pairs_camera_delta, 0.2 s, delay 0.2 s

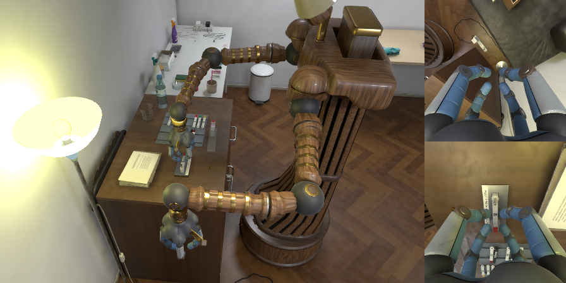R -152 75 1621, 1 75 66, -64 -50 58, 35, tips 0 -27 179, 27 0 179, 0 28 179, -27 0 179. L -108 376 1145, 1 74 67, 3 67 -74, 33, tips 0 26 179, 26 0 179, 0 -26 178, -27 0 179. Base. Camera 2062, 0 -74 -67

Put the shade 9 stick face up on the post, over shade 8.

R: position x=+6 y=-48 z=+28 rotation rx=+0.1 ry=+0.0 rz=-0.1 grip=-12 thumb thumb_x=+0 thumb_y=+8 thumb_z=+0 index index_x=-8 index_y=+0 index_z=+0 middle middle_x=+0 middle_y=-8 middle_z=+0 ring ring_x=+8 ring_y=+0 ring_z=+0 | L: position x=+0 y=+0 z=+0 grip=+1 thumb thumb_x=+0 thumb_y=+0 thumb_z=+0 index index_x=+0 index_y=+0 index_z=+0 middle middle_x=+0 middle_y=+0 middle_z=+0 ring ring_x=+0 ring_y=+0 ring_z=+0 | base forward=+0 left=+0 turn_left=+0.0
